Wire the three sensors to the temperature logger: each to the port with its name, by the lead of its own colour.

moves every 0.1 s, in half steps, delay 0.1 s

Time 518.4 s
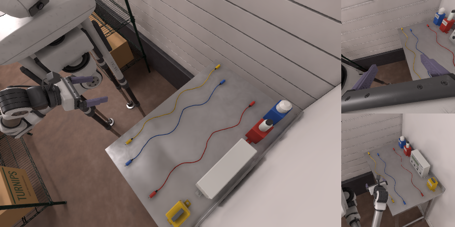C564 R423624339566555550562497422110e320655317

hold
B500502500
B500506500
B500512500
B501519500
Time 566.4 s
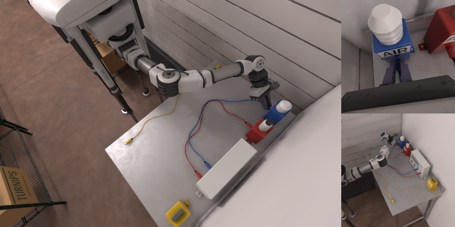C564 R598689344542575449423500436013e487640351

hold
hold
hold
R505500491
R501500498497500497513
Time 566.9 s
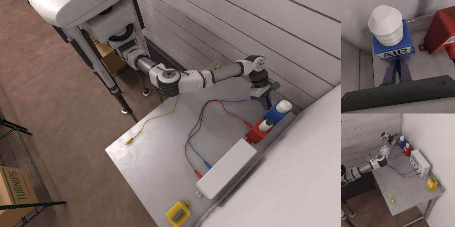C564 R598689343542575449423500436013e486640350

hold
R501500498
hold
hold
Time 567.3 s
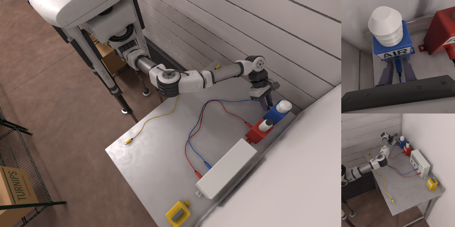C564 R598689343543574448423500436026e486640350

hold
R498500501497500497500
R495502505495498495500
R494502507493498494500
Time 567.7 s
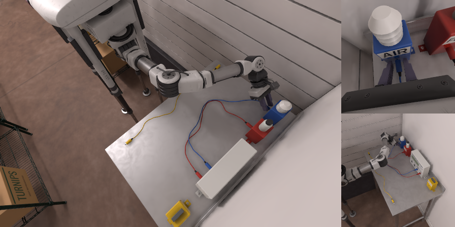C564 R598689343544573447423500436026e485640350

R495502505493500494500
hold
hold
hold
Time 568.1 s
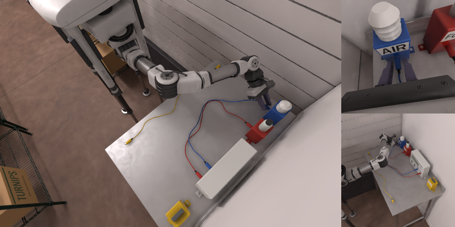C564 R597689344546569445423500436026e485639349

R500500500500500500474
hold
hold
hold
hold
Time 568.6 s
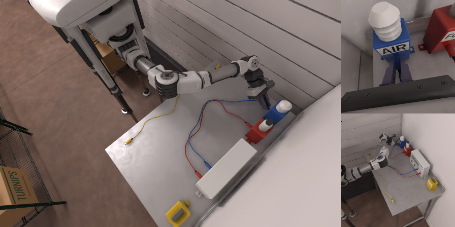C564 R597689344547569445423500436013e485639349

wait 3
R502500499500500500500
R504500495
R507500491
R510500488
R511500484
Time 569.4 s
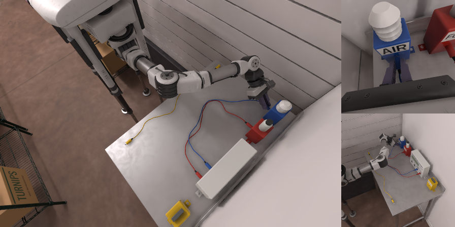C564 R597689344546570446424500436013e485640349

R513502483
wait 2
R512502480
R512502479
R513502477
R513502475
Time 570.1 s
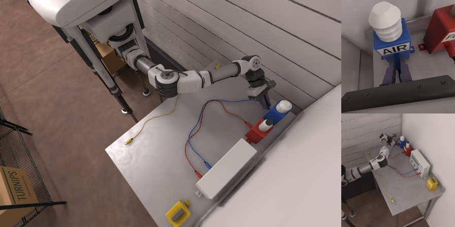C564 R597689344545571446424500435013e485640349

hold
R513502475
hold
hold
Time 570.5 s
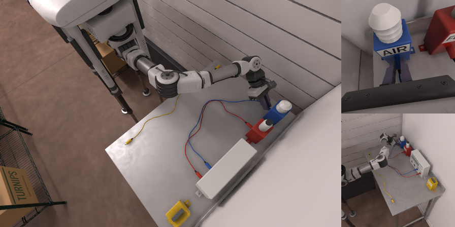C564 R598689344546571446424500435013e485640349

R505502489
R499502498
R498502499
hold
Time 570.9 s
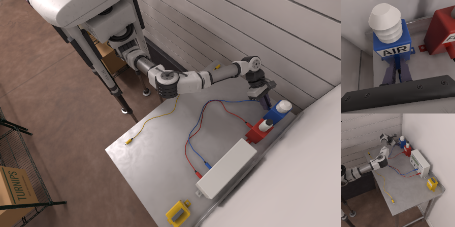C564 R598689344547569445424500435013e485640349

R498500499
hold
R498500499500502500527
hold
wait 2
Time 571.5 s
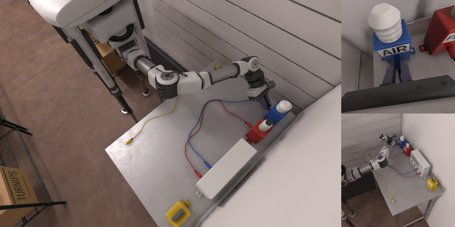C564 R598689344547569445424501435013e485640349

hold
hold
hold
hold
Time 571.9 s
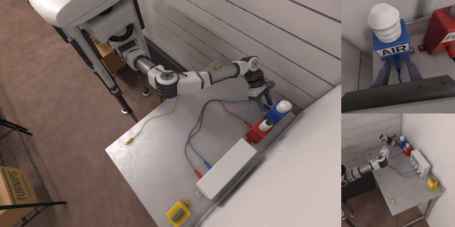C564 R597689344547569445423501436040e485640349

R491484510500498500500e494484498
R482470520500496500500e487470496
R475460530500488500500e472468488
R471464536500478500500
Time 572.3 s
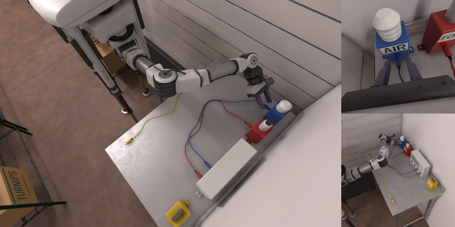C564 R595685346548569446425500434040e483637348

R468470541500468500500
R464476546500464500500
R463480550500462500500
R463484552500462500500
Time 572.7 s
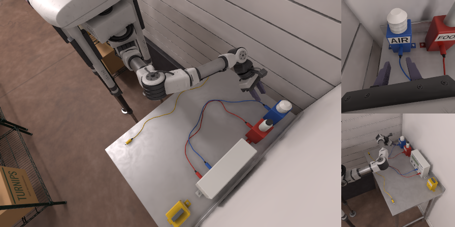C564 R587679357561568459444500417040e471632342

R461488551502462501500
R458492553502462501500
R458494553500462500500
R458496555500462500500
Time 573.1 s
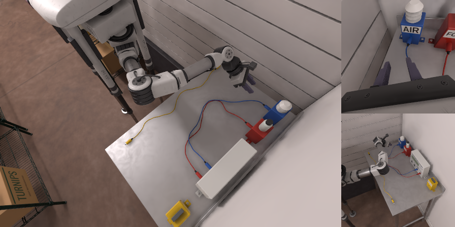C564 R579676367570568477468500405040e459631337

R456498554500462500500
R456500554502462501500
R456500552502462501500
R456500554500462500500e455500489
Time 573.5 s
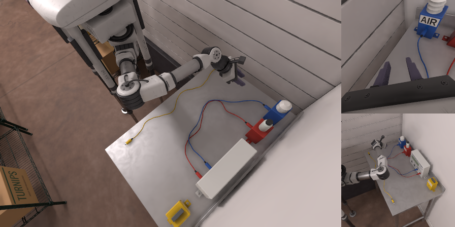C564 R569676378573568496495500400040e449632334

R456502554500462500500
R455504556500462500500
R456506554502460499500
R455506556502460499500
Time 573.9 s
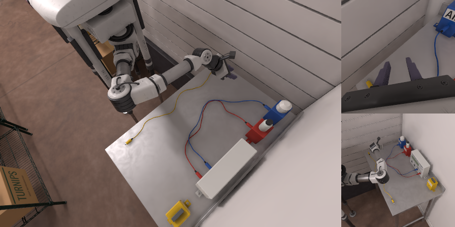C564 R560676389572567516522499402040e441634332

R455508556502462501500
R455512558502462501500
R457516557500462500500
R460520555500462500500
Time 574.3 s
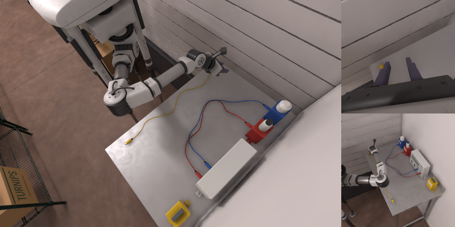C564 R551679401566567535547499412040e437639330

R468524553502464501500
R476528549502468501500
R490534543500478500500
R499536533500488500500
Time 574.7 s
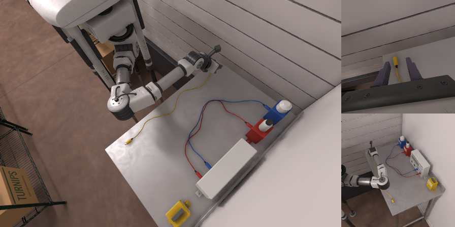C564 R546684410557567548565500424040e439646329

R505524520
R502510507500498500500
hold
hold
R507516504
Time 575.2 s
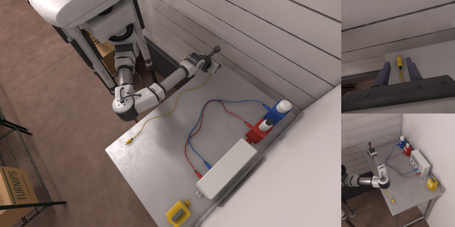C564 R546687413556566550567500426040e442648330

R512532510
R513540512
R512536510502502501500
R507528506
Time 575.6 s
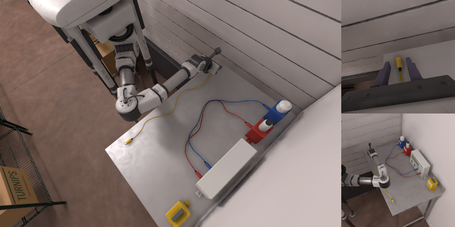C564 R548692415556566550567500426040e444650330

R503520503
R502510501
hold
hold
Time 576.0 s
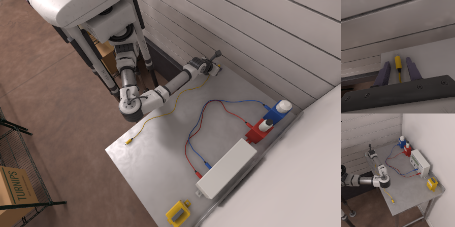C564 R549697416556566550566500425040e446652330

R500500500500500500460
hold
hold
hold
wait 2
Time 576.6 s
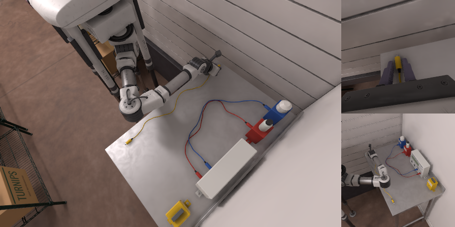C564 R549697416556566550566500425014e446652330

hold
hold
R501480496
R500458492500504500500
R499442475500514500500
